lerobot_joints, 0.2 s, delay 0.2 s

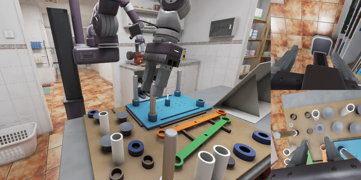R joints 79 36 16 95 -28 39 -60, 73 -600 1078, -30 -1 -95, -6 100 1, 45. L joints -1 24 12 106 0 38 1, 438 179 1137, 0 0 -100, 0 -100 0, 94. Torso joints 878. Base. Camera -108 -884 1192, 40 86 -32, 90 -43 -2
{"right_j1.pos": 79.1, "right_j2.pos": 35.9, "right_j3.pos": 16.1, "right_j4.pos": 95.0, "right_j5.pos": -27.5, "right_j6.pos": 39.4, "right_j7.pos": -60.4, "right_grip.pos": 48, "left_j1.pos": -1.2, "left_j2.pos": 23.7, "left_j3.pos": 12.4, "left_j4.pos": 106.4, "left_j5.pos": 0.1, "left_j6.pos": 37.5, "left_j7.pos": 1.1, "left_grip.pos": 100, "t1.pos": 877.8, "forward.pos": 0.0, "left.pos": 0.0, "turn_left.pos": 0.0}

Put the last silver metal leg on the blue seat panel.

{"right_j1.pos": 85.4, "right_j2.pos": 47.6, "right_j3.pos": 9.3, "right_j4.pos": 80.5, "right_j5.pos": -22.9, "right_j6.pos": 38.7, "right_j7.pos": -95.1, "right_grip.pos": 48, "left_j1.pos": -1.2, "left_j2.pos": 23.7, "left_j3.pos": 12.4, "left_j4.pos": 106.4, "left_j5.pos": 0.1, "left_j6.pos": 37.5, "left_j7.pos": 1.1, "left_grip.pos": 100, "t1.pos": 877.8, "forward.pos": 0.0, "left.pos": 0.0, "turn_left.pos": 0.0}
